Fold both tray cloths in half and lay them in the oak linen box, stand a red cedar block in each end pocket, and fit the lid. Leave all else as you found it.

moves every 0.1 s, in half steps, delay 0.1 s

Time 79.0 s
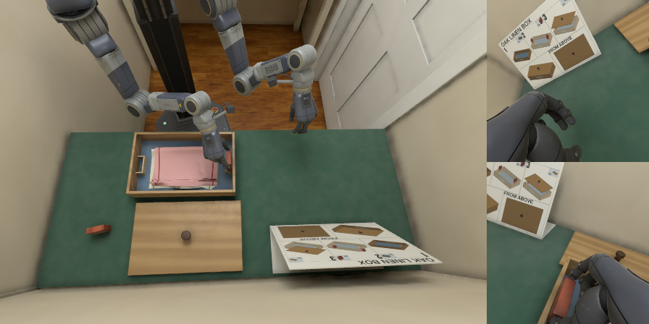C571 R500708324541591490503488401036t515511625i516581625m506545563r490543556l478542550e412703377 L561689353500600500467500595030t515476624i524431626m506431625r490460566l479461559e517697406

R497500500499498496500
R498502501499498496500
R498502501499500493500
R497502503499500493500
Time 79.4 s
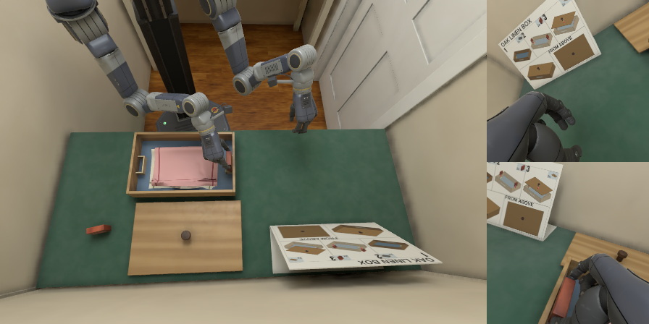C571 R500709324545589490503487401036t515511625i515581625m506545563r490543556l478542550e410704378 L561689353500600500467500595030t515476624i524431626m506431625r490460566l479461559e517697406

R497502503499500493500
R498502501
R498504504499500496500
R498508507
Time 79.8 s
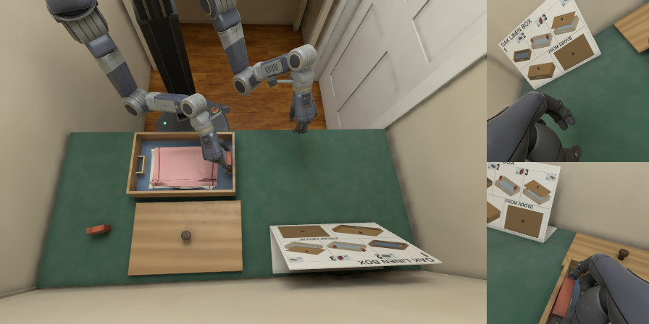C571 R500709324549587489503486401036t515511624i515581625m506545563r490543556l478542550e409705380 L561689353500600500467500595030t515476624i524431626m506431625r490460566l479461559e517697406

R498510507
R498508507t503523496
R500510506503500500500
R500510503504500502500
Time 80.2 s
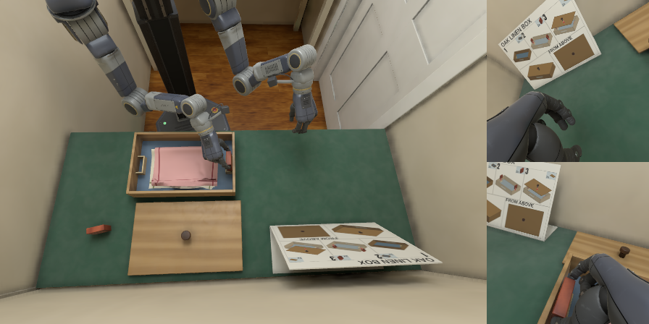C571 R500712325549586489503486401036t515512624i515581625m506545563r490543556l478542550e407706382 L561689353500600500467500595030t515476624i524431626m506431625r490460566l479461559e517697406

R502512499507500505500
R502514496508500506500
R500514494508500506500
R500516497509500508500
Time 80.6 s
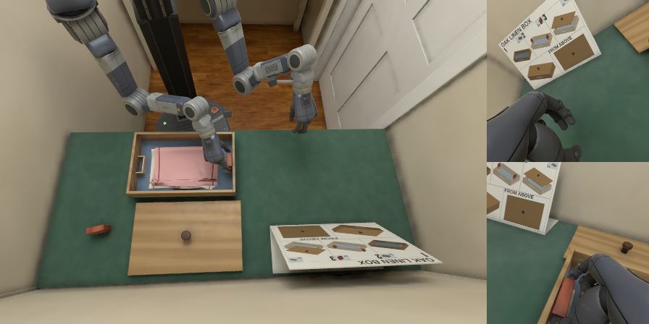C571 R501715324546589494503492400036t516512624i515581625m506545563r490543556l478542550e409705380 L561689353500600500467500595030t515476624i524431626m506431625r490460566l479461559e517697406

R500514497508500506500
R500514497507500505500
R499508498505500503500
hold
